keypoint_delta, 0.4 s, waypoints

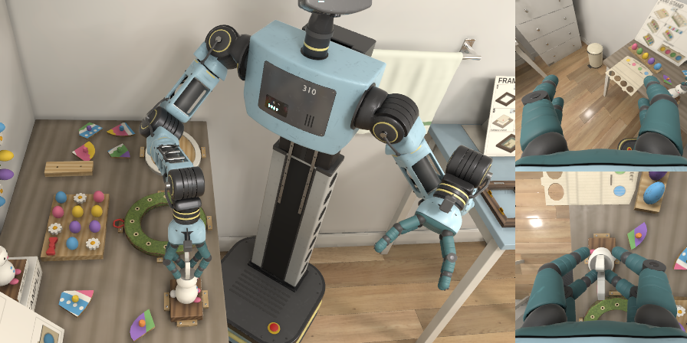R -48 948 653, 7 94 -33, -99 2 -14, 29, tips 18 -23 131, 19 22 131, -19 10 129, -19 -10 129. L 381 709 534, -47 57 -67, -82 -1 57, 112, tips 19 66 131, 19 -66 131, -19 -66 131, -19 66 131. Base. Camera 1110, 8 69 72, 99 -12 0

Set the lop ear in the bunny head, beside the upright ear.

R500503500504501500495501499t500497500i500503500m500502500r500498500 L500500500500500500500500500 B500500500
